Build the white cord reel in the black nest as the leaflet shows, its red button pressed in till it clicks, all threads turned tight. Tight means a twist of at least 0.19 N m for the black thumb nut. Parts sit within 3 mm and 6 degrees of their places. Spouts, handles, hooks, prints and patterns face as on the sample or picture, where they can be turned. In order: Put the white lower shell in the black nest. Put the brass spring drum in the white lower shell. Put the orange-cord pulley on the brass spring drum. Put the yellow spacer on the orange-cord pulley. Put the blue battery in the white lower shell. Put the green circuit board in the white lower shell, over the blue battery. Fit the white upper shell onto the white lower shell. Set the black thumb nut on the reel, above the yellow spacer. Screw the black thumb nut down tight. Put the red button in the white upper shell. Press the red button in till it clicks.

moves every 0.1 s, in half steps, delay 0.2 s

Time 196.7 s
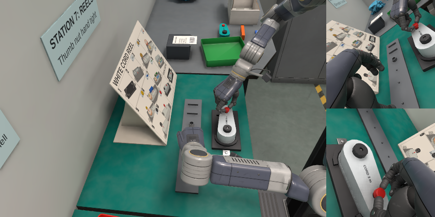C543 R551680437501600498417500444006t518531606i518561608m507544567r490541559l478540554e612627521 L515665382500594534499534406065t515493625i524413626m507414625r490460566l479461560e585641329

R502506499
hold
R503500500501500502500
hold
hold
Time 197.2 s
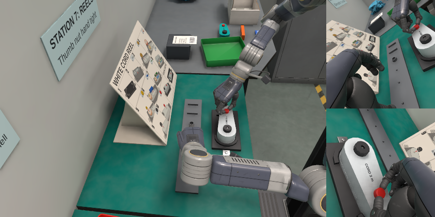C543 R551681437501600498417500444006t518531606i518561608m507544567r490541559l478540554e613627521 L515665382500594534499534406065t515493625i524413626m507414625r490460566l479461560e585641329

hold
Rt499501499i500498499
Rt500501500i500499500
Rt500498500i500502500
Rt500496501i500503500
Rt500495500i500504500
Ri500504500m500500501r500500501l500500501
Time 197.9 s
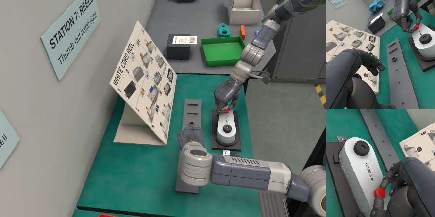C543 R551681438500600499417499444007t518531606i518562608m507544567r490541559l478540554e613627521 L515665382500594534499534406065t515493625i524413626m507414625r490460566l479461560e585641329

Ri499503500m500500504r500500502l500500502
Rt499500500m500500505l500500503
Rm500500505r500500502l500500503
Rr500500502
Rm500500502r500500502l500500502
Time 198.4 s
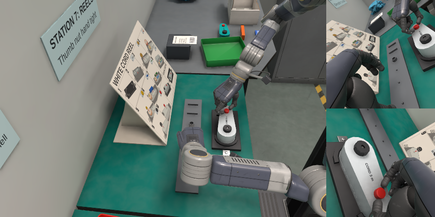C543 R551681438500600499417500444014t518526607i517567608m507544570r490541561l478540555e613627521 L515665382500594534499534406065t515493625i524413626m507414625r490460566l479461560e585641329

Rr500500502
Rm500500501r500500502
Rr500500502
R502496499l501499501
R503490500r500499501
R503484500501500502500r500499501
R501486502503500500500
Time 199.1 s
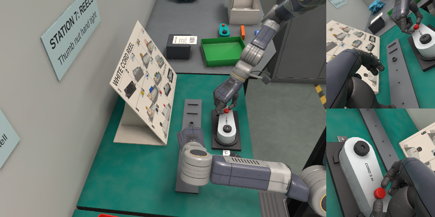C543 R551681438500600499417500445014t517526607i517567608m507543574r490541565l478540559e613627521 L515665382500594534499534406065t515493625i524413626m507414625r490460566l479461560e585641329

R501490502
R503492500
R503496500
hold
Rt501504500i501495500
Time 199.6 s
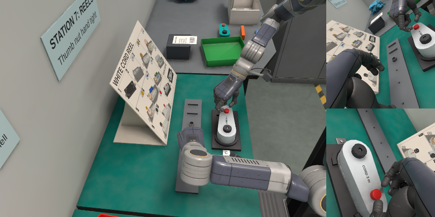C543 R551678438500600500417500445014t517526607i517567608m507543574r490540566l479539559e612627521 L515665382500594534499534406065t515493625i524413626m507414625r490460566l479461560e585641329

Rt501505500
Ri500495500
Ri501495500
Rt500502500i501495500
Ri501494500
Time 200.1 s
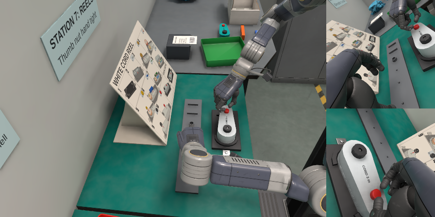C543 R551678438500600500417500444007t518531607i518562608m507543574r490540566l479539559e612627521 L515665382500594534499534406065t515493625i524413626m507414625r490460566l479461560e585641329

Rt499503500i500494500
Rt499503500i500495500
Rt500504499i501495499
hold
Rt500503500
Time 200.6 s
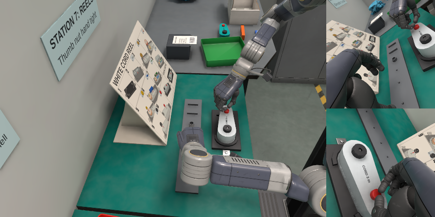C543 R551678438500600500417500444000t517534607i519554609m507543574r490540566l479539559e612627521 L515665382500594534499534406065t515493625i524413626m507414625r490460566l479461560e585641329

Rt500503500
Rt500503500
Rt500504500
Rt500505500
Rt500501499i500498499
R502500499t501502498i500497498m500500497r500500498l500500498
R502504499r500500497
R503506500m500500497r500500497l500500497
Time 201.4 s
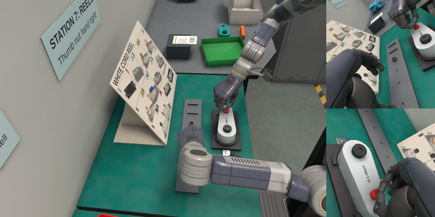C543 R551678438500600500417500444000t517540607i520552608m507544574r490540566l479539559e612627521 L515665382500594534499534406065t515493625i524413626m507414625r490460566l479461560e585641329

R503508500t500502499m500500497r500500497
R501510502r500501498l500501498
R501512502
R503516500t501509496i501492496
R503520500t502515491i503486492m500500498r500501499l501500499
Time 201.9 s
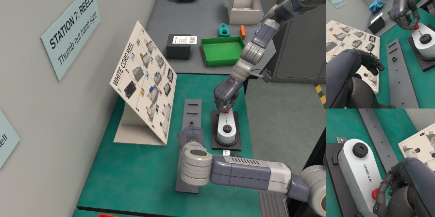C543 R551679438500600500417500444000t517540606i519551607m507544569r490540562l478539556e612627521 L515665382500594534499534406065t515493625i524413626m507414625r490460566l479461560e585641329

R504524502t503518489i503484489m500500497r500501497l501501498
R504528502m500500497
R504532505m500500497r499501497l500501498
R504536505l500500498
R504538505m500501498r500501498l500501498
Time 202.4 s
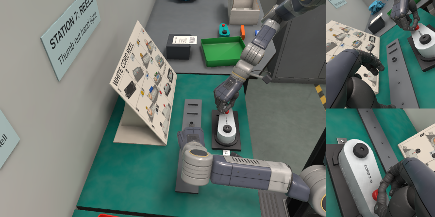C543 R551680437499600498417498444000t516540604i520550606m507544566r490542559l479541553e613627521 L515665382500594534499534406065t515493625i524413626m507414625r490460566l479461560e585641329

R504538505r500501498
Ri503485491m500501499
Rt504518491
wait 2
R504534505
R504526505
R504514505t503512495i502491495m500499502r500499502l500499501
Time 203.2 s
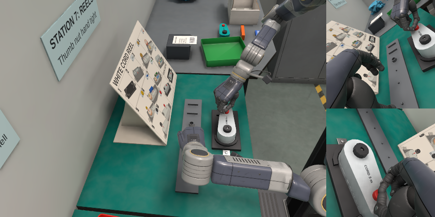C543 R551680437499600498417498444000t516540604i520550605m507545563r490543556l478542551e613627521 L515665382500594534499534406065t515493625i524413626m507414625r490460566l479461560e585641329

R504500505t502501500i500502500m500500506r500499504l501497503
R504482505t501493502i498510502m499499509r500497507l500498505
R503466503t501492502i498511502r500498507
R503458500m500499505r500499505l500499503
R503462500m500500502l500500502
